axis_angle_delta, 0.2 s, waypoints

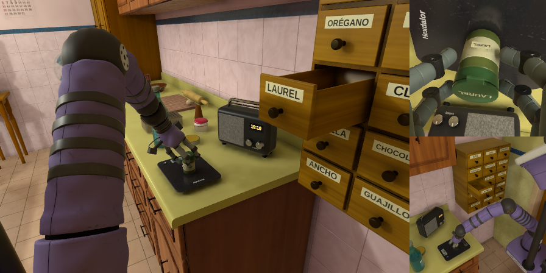R 361 519 970, 45 2 -89, -33 93 -15, 40, tips 19 -27 146, 18 29 146, -18 28 147, -18 -31 146. Camera 137 -213 1398, 34 84 -41, 92 -40 -5

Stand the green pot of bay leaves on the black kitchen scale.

position: 0.0 0.0 0.0; gripper: 7.1; thumb: 0.0 -1.8 0.1; index: 0.0 1.8 0.1; middle: 0.0 1.8 0.0; ring: 0.0 -1.8 0.1
